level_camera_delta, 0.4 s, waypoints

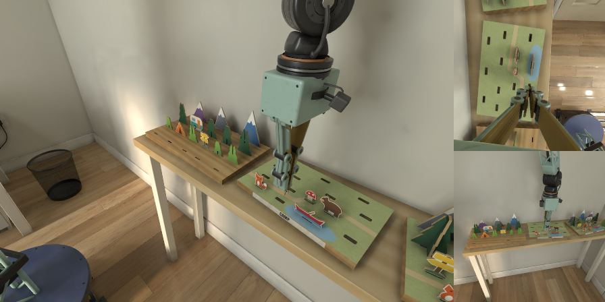R 130 336 407, 0 100 0, -75 0 -66, 3. Camera 1184, 0 54 84, 100 0 0

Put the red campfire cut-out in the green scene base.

R501520500500500500497
